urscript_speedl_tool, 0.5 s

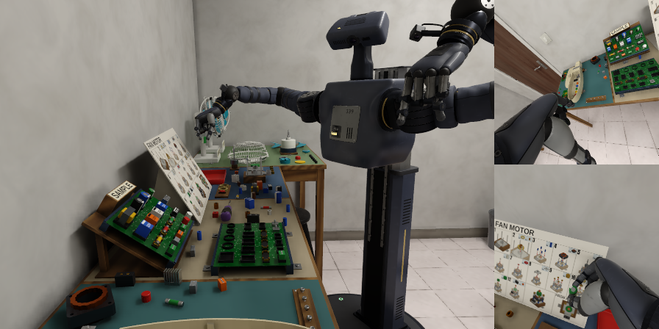R -178 170 1322, -1 88 -48, -100 0 2, 5, tips 15 32 124, 16 60 125, 7 44 65, -10 43 57, -22 41 52. L 331 57 639, 0 100 0, 88 0 47, 72, tips 15 12 123, 15 -106 124, 6 -44 75, -10 -40 66, -22 -39 60. Base. Camera 401, -1 21 98, 100 3 0

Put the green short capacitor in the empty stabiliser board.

speedl(in_tool([0.134, -0.121, 0.075, 0.34, -0.04, -0.64]), a=5) # right
rq_move(255) # right
set_thumb([0.000, 0.000, 0.000]) # right
set_index([0.000, 0.000, 0.000]) # right
set_middle([0.000, 0.000, 0.000]) # right
set_ring([0.000, 0.000, 0.000]) # right
set_little([0.000, 0.000, 0.000]) # right
speedl(in_tool([0.000, 0.000, 0.000, 0.00, 0.00, 0.00]), a=5) # left
rq_move(65) # left
set_thumb([0.000, 0.000, 0.000]) # left
set_index([0.000, 0.000, 0.000]) # left
set_middle([0.000, 0.000, 0.000]) # left
set_ring([0.000, 0.000, 0.000]) # left
set_little([0.000, 0.000, 0.000]) # left
set_base([0.000, 0.000, 0.000])
